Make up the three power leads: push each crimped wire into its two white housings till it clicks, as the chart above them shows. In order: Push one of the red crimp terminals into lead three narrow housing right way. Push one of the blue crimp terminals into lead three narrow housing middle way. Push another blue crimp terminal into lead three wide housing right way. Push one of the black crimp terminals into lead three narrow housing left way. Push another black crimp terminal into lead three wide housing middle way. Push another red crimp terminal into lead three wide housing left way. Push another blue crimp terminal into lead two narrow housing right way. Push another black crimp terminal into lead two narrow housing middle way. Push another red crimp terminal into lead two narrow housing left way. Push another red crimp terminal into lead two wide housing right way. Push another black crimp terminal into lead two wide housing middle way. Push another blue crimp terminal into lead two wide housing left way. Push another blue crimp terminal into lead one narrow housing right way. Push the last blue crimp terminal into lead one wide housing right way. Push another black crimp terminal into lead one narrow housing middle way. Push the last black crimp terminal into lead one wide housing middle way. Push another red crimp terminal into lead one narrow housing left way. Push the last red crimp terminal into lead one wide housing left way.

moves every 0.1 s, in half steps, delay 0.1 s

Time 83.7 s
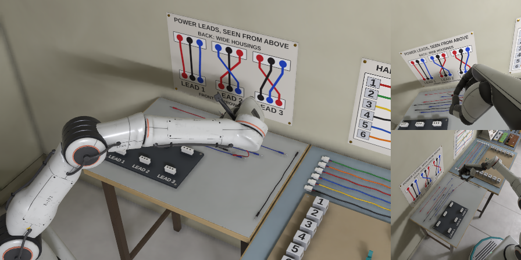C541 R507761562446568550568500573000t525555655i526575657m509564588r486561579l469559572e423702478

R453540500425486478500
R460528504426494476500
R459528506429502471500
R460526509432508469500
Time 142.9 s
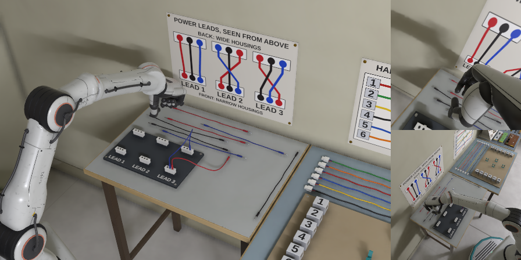C541 R452796626481598511549500587004t524548655i525586657m509561605r486557594l469556584e398699507

R479550511508472519500
R482542510509474520500
R483546509509478517500
R486552508506482513500
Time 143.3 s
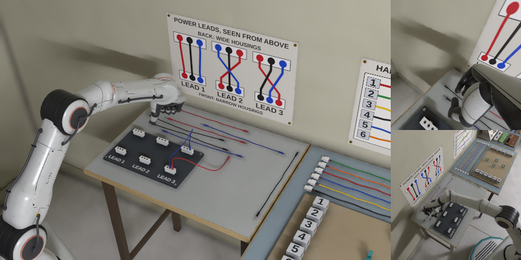C541 R447807629467594509531501595004t524548655i525586657m509561605r486557594l469556584e405706512

R491548504505490508500
R496538500
R499520497
R499510497
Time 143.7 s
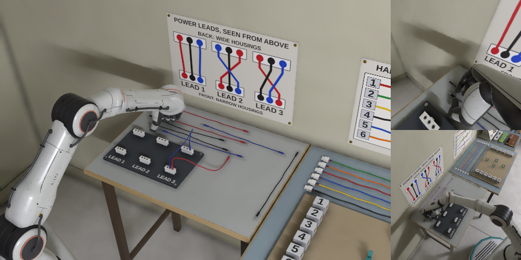C541 R445817630462592509524500597004t524548655i525586657m509561605r486557594l469556584e409713517

R501502498
R499502497
hold
hold
hold
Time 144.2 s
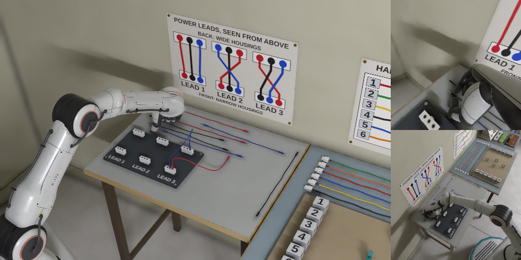C541 R445818630462592510525500597004t524548654i525586657m509561605r486557594l469556584e410713517

R498500499
Rt500499500
R496498500i500499499
hold
R496500500
hold
Rt500500501i500500501
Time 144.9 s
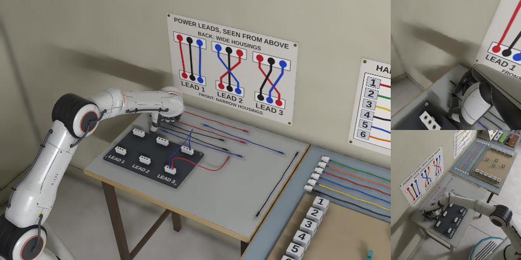C541 R445818630462592510525500597004t524548654i525585656m509561605r486557594l469556584e409713517

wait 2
Rt500504500i500495500
hold
Rt500504500i501495500
R499498497t500503500i501495500
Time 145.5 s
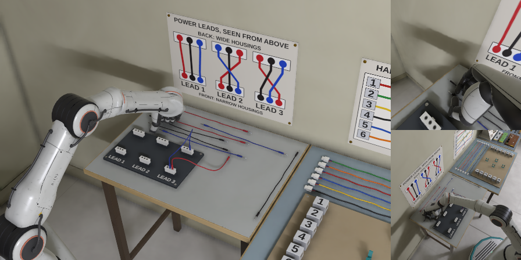C541 R445818630462592510525500597000t525551654i526581657m509561605r486557594l469556584e409713517

Rt500503500i501495500
R501500498t499503500i500495500
Rt499503500i500496500
Rt499504500
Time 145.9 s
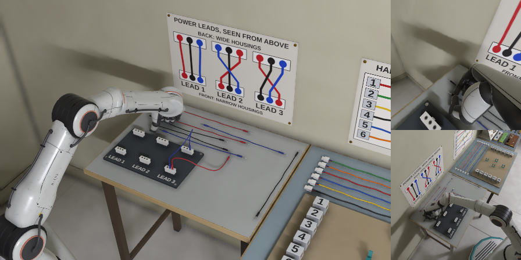C541 R445818630462592510525500597000t525554654i526576657m509562605r486557594l469556584e409713517

R499500497t500500499i500498499
Rt501503498i501496497m500500497r500500498l501500498
Rt501505497i502493496m500499495r500500496l501501496
R499498497t501507497i502493496r500500496
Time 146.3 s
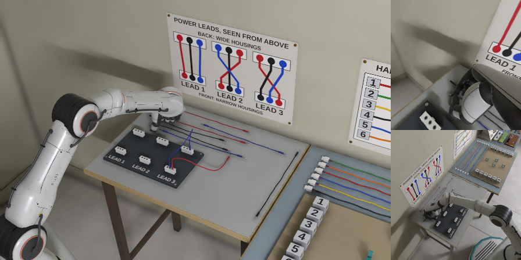C541 R445818630462592510525500597000t525555654i527575657m509562604r486557593l470556583e409713517

Ri501492496m500500495r500500496l501501496
Ri500494497m500500495r500500496l501501497
Rt500504498i500496498r500501496l501501497
Rt500503499i500497499m500500496r500501496l500501497
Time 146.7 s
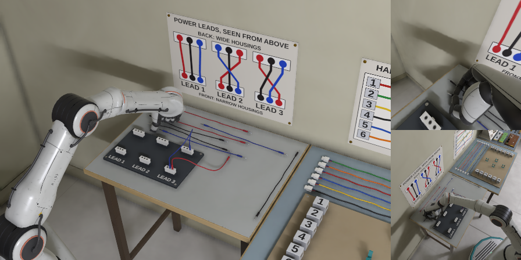C541 R445818630462592510525500597000t524555654i527574656m509561597r486557587l470557578e409713517

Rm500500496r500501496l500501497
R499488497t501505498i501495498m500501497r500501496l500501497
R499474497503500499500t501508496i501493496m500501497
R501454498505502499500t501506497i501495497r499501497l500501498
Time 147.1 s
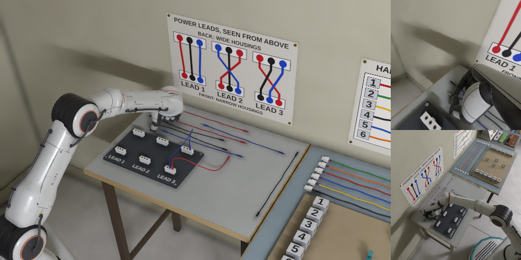C541 R445817630462592510525500597000t524555654i527574657m509562593r486559582l470559574e409713517

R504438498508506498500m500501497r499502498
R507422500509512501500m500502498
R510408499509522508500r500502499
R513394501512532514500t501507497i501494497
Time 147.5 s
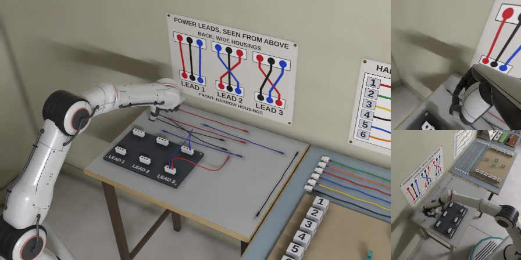C541 R446802631463591518532494595000t524555654i527574657m509564589r486560580l469560573e406707512

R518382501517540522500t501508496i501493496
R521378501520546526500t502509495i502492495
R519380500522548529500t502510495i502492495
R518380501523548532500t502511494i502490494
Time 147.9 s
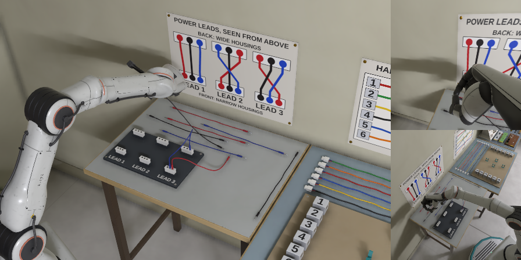C541 R450776633458580543562491578000t525556654i527573656m509564589r486561580l469560572e399697502

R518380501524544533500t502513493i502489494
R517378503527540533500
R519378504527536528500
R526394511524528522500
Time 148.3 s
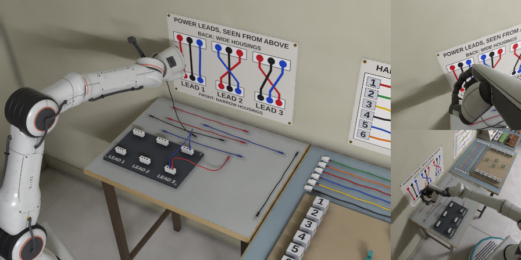C541 R454748635459558570585497552000t526556654i531572656m509564589r486561580l469560572e392690493

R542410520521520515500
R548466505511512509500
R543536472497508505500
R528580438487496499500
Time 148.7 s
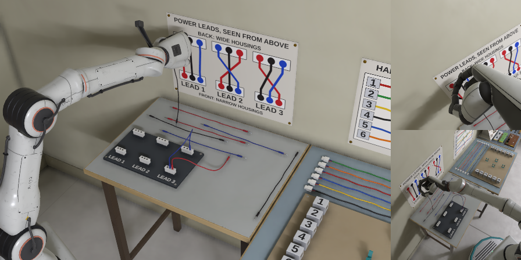C541 R463735638464546581592501540000t526556654i531572656m509564589r486561580l469560572e391690492

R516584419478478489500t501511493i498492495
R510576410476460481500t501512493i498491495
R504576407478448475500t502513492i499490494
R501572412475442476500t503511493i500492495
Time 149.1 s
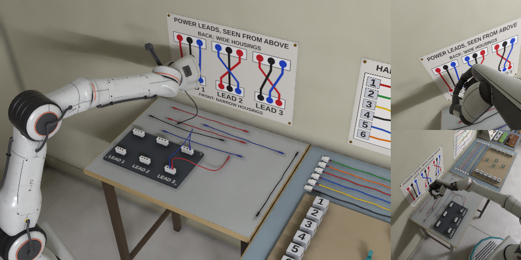C541 R466754620455561565582500557000t524556654i528572656m509564589r486561580l469560572e395690489

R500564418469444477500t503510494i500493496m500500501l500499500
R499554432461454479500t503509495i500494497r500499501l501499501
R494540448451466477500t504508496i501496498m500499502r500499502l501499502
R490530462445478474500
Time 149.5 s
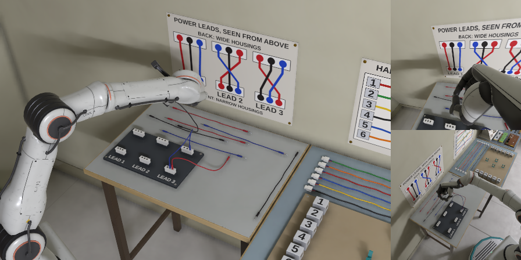C541 R466769602450581530558506581000t524556654i527573656m509564590r486560580l469559573e403693490

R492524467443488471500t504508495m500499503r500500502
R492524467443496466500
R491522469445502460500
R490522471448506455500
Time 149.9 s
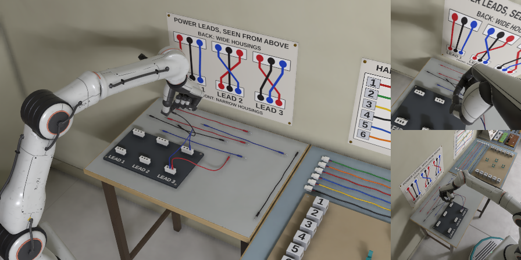C541 R465776592468594491557526578000t524556654i527573656m509563593r486560583l469559575e400694494

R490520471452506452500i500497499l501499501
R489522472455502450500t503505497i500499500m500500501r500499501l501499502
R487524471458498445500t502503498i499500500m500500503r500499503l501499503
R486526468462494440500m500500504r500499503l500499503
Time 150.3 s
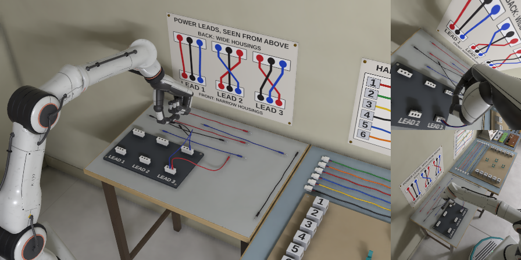C541 R465781584500592461570528566000t525556654i527573656m509563594r486559584l470558576e392692498

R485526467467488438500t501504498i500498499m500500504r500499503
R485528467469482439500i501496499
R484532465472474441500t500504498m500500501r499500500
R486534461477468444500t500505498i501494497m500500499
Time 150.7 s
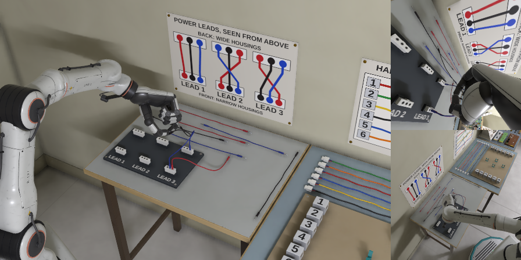C541 R464786576542571444573511568000t526556654i527574657m509562598r486558587l469557578e383691499

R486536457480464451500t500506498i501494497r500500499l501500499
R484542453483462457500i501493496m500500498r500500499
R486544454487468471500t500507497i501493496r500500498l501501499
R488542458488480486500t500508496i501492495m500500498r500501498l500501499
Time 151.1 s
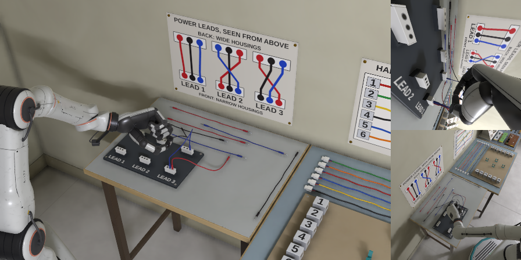C541 R463793568576545453554498584000t525556654i527573657m510562596r486558586l470557578e378689497

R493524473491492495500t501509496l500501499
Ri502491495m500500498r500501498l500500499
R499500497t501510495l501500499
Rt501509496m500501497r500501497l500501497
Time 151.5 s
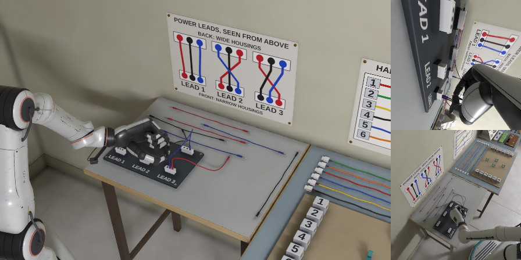C541 R462798563580539456548500587000t525556654i527573657m510562594r486560584l469558576e378689497

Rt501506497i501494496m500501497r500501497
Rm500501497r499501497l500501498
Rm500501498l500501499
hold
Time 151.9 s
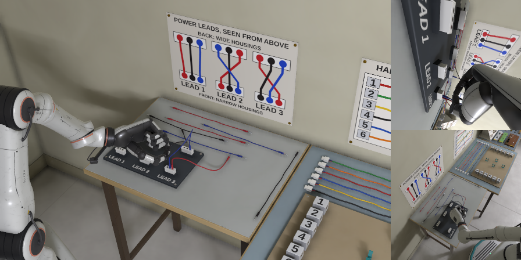C541 R462798563580539455549500587000t525556654i527573656m510564591r486560581l469559573e378689497

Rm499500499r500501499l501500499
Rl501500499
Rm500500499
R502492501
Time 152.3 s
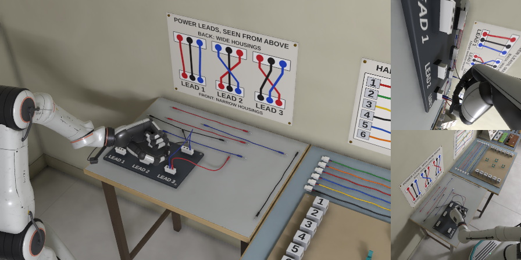C541 R462798563580539455549500587000t525556654i527573656m509564589r486561580l469559572e378689497

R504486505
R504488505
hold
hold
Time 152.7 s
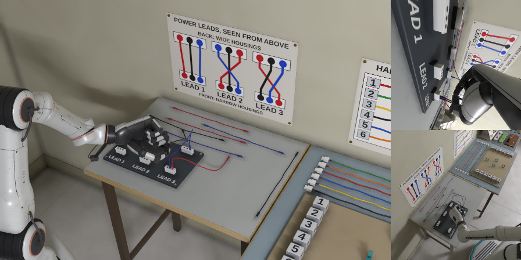C541 R462796564580539455549500587000t525556654i527573656m509564589r486561580l469559572e378689497

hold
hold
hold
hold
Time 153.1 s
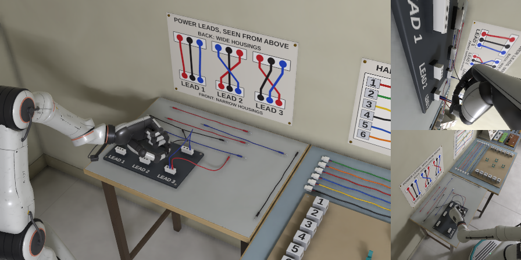C541 R462796564580539455549500587000t525556654i527573656m509564589r486561580l469559572e378689497

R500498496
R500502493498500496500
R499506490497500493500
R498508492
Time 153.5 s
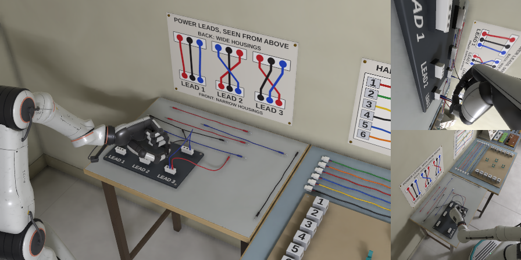C541 R462796564581538455549500587000t525556654i527573656m509564589r486561580l469559572e378689497

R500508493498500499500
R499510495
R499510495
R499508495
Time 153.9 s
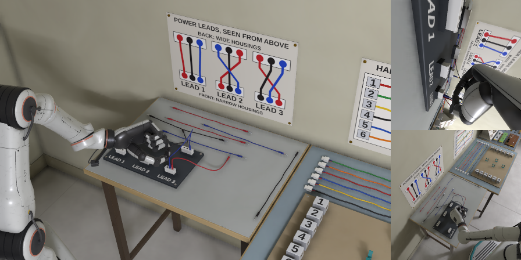C541 R462799563581536454549501587000t525556654i527573656m509564589r486561580l469559572e378690499

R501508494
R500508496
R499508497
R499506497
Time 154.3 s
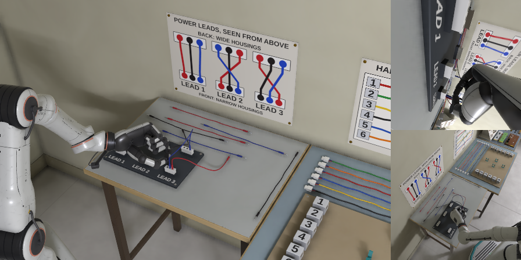C541 R462801562581536454549501587000t525556654i527573656m509564589r486561580l469559572e378691500

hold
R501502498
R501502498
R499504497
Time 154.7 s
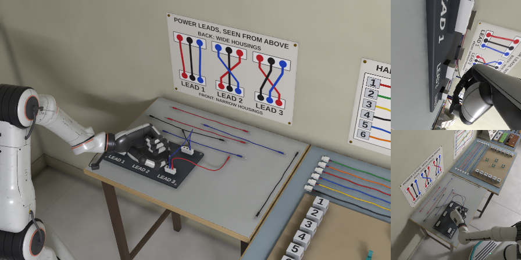C541 R462802562581536454549501587000t525556654i527573656m509564589r486561580l469559572e379691501

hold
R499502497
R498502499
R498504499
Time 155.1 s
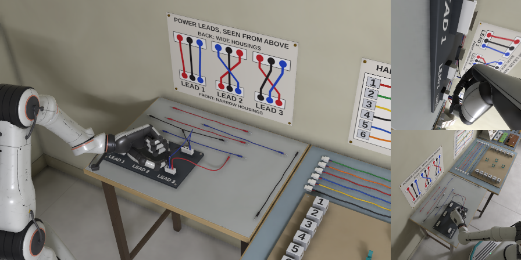C541 R462803562581536454549501587000t525556654i527573656m509564589r486561580l469559572e379691502

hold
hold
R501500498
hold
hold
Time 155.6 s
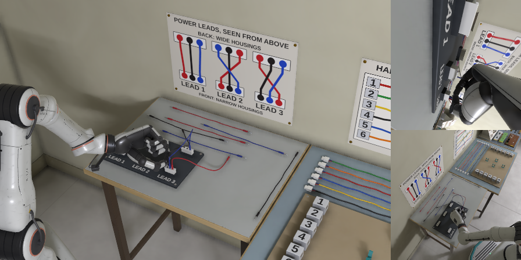C541 R462804562581536454549501587000t525556654i527573656m509564589r486561580l469559572e379692502

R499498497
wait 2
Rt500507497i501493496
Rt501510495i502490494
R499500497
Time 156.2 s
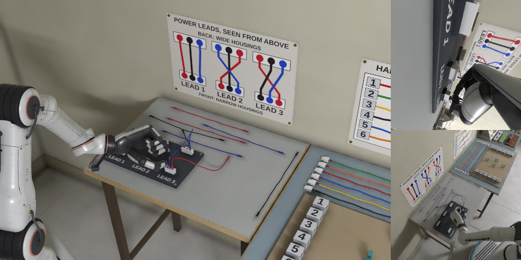C541 R462804562581536454549501587000t525556654i527573656m509564589r486561580l469559572e379692502

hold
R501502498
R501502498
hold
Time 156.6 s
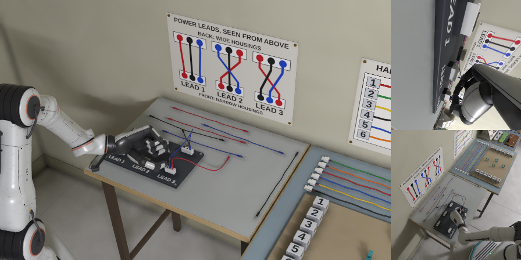C541 R462804562581536454549501587000t525556654i527573656m509564589r486561580l469559572e379692503

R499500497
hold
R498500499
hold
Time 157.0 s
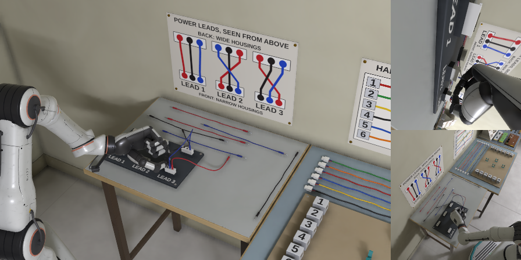C541 R462805562581536454549501587000t525556654i527573656m509564589r486561580l469559572e379692503

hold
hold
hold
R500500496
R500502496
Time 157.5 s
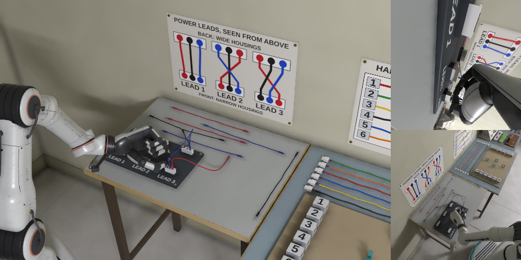C541 R461805562581536454549501587000t525556654i527573656m509564589r486561580l469559572e379692503

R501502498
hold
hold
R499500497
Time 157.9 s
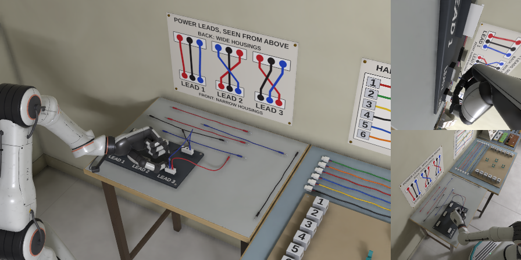C541 R462805562581536454549501587000t525556654i527573656m509564589r486561580l469559572e379692504

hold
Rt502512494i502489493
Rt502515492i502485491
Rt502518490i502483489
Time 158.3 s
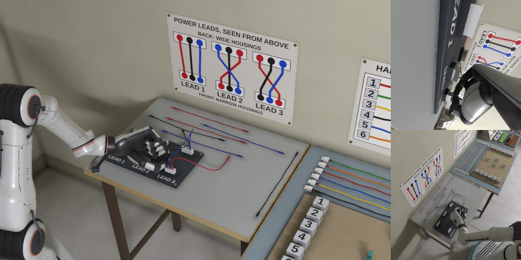C541 R461805562581536454549500587000t525556654i528573657m509564589r486561580l469559572e379692504

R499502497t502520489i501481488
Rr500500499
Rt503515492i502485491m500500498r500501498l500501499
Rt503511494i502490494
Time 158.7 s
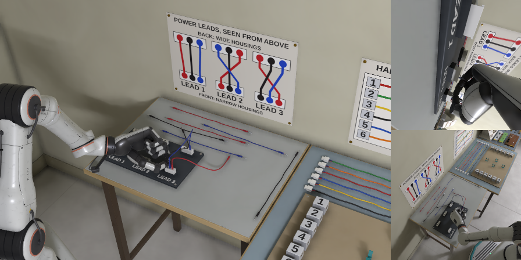C541 R461805562581536454549500587000t524556655i527573657m509564589r486561579l469559572e379692504

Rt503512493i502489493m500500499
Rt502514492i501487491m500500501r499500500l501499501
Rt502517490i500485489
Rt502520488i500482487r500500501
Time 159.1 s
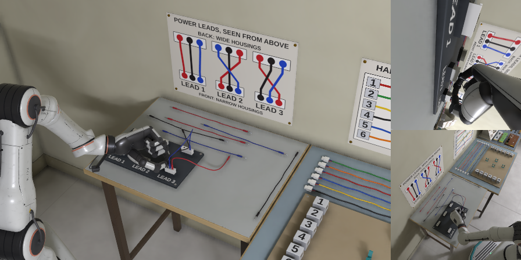C541 R462805562581536455549500587000t526556655i531573657m509564587r486562578l468560571e379692504

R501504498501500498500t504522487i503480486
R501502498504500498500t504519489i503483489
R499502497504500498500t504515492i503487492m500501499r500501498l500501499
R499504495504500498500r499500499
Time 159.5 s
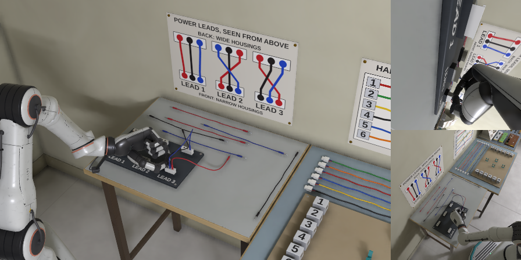C541 R461806562582536455549499587000t523557655i527573657m509564588r486562579l469559572e379693504

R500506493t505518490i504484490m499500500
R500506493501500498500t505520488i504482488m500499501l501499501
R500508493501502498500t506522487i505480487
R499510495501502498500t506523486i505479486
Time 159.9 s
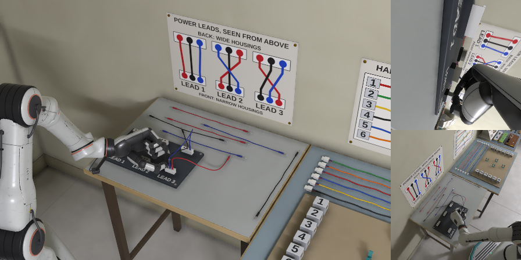C541 R461806562582536456549496587000t523557655i527573657m509564588r485561578l468560571e379693505

hold
R500510496500500500500t505522486i505479485
hold
hold
